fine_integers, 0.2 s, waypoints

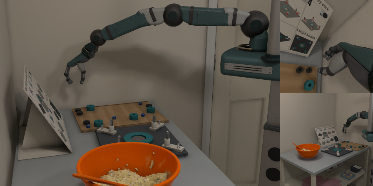R 801 284 164, 0 0 -100, 94 34 0, 39, tips 15 20 125, 24 74 126, 6 74 125. Base. Camera -313 1590 606, 48 -83 -28, -86 -50 0
80137,28372,16438,-18041,-25713,30,3913,1462,2009,12455,2408,7431,12551,638,7414,12504,0,0,0

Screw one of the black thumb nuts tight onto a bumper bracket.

80144,28388,14721,-18045,-25712,43,3925,1472,1983,12457,2405,7437,12549,633,7382,12495,20,1,5
